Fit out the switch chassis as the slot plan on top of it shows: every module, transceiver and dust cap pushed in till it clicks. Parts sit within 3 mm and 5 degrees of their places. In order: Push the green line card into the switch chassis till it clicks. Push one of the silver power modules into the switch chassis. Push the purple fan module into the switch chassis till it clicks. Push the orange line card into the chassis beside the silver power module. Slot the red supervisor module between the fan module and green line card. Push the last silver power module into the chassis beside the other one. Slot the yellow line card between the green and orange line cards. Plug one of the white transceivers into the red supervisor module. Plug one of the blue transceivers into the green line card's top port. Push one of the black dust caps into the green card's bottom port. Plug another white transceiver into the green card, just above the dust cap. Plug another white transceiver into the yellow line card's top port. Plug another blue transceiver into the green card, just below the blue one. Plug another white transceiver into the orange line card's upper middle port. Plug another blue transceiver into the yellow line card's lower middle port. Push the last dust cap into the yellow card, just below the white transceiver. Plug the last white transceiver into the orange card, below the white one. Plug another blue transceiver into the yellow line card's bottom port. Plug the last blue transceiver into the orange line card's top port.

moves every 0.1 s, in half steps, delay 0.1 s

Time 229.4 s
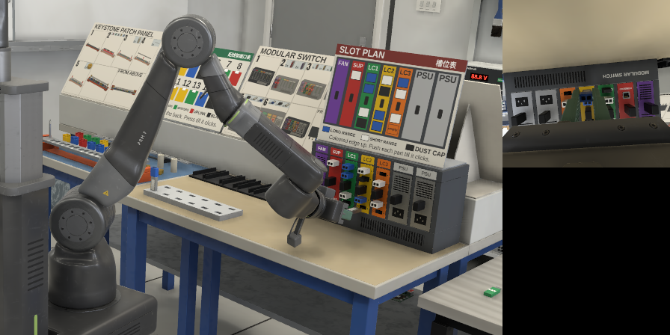C514 R562628678563534570426499567018e470531636

R505498506501500498500
R506498509501500498500
R506498509502500497500
R507498507
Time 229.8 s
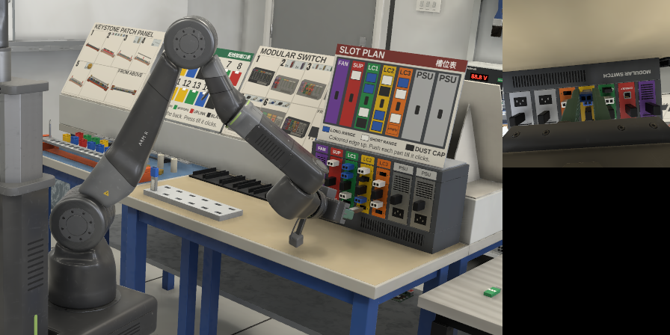C514 R564628679563533570426500567018e471531637

R507498507
R504498508
R504498508
R504498508
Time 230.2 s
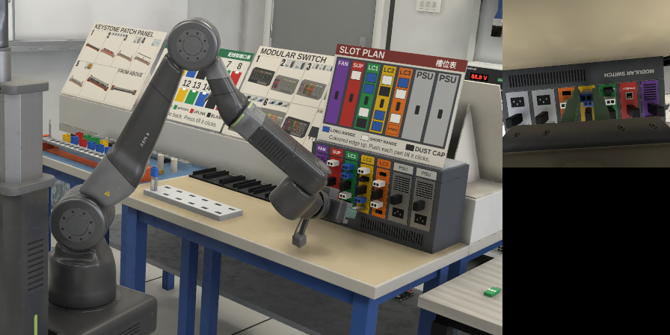C514 R565628681563532571426500567018e473532637

R506498509
R506498509
R506500509
R504498508
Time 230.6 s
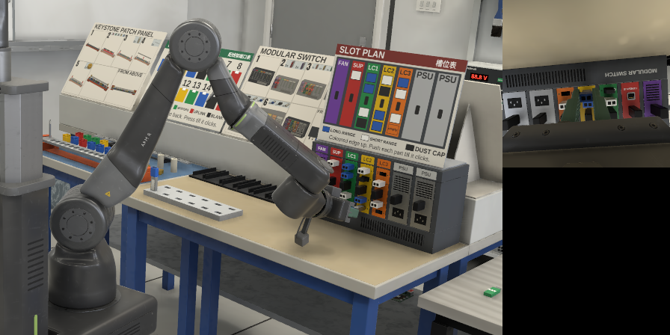C514 R567628683563532570426500567018e474533638

R504498508
R506498509
R506500509
R506498509
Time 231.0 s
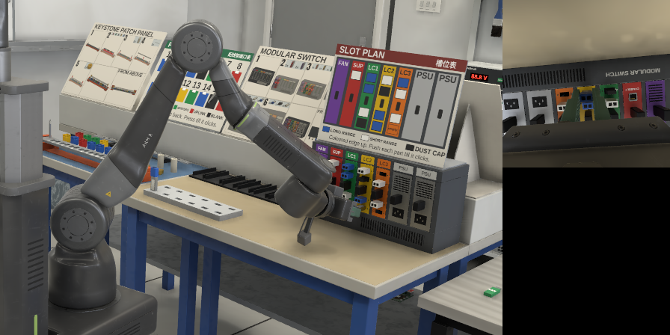C514 R568628685563532570426500567018e474533639

R506498509
R507498512
R507500512
R507500512
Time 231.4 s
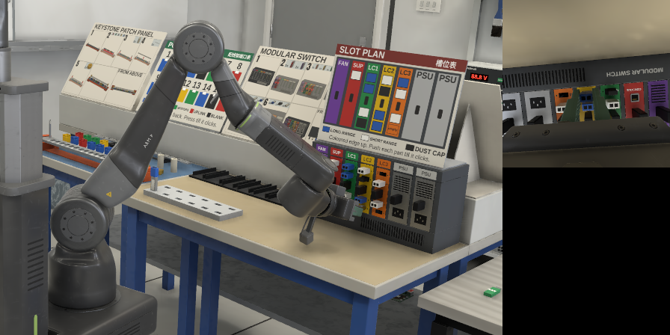C514 R570628686563532570426500567018e475534640

R510500514
R511500515
R510500514
R510500514
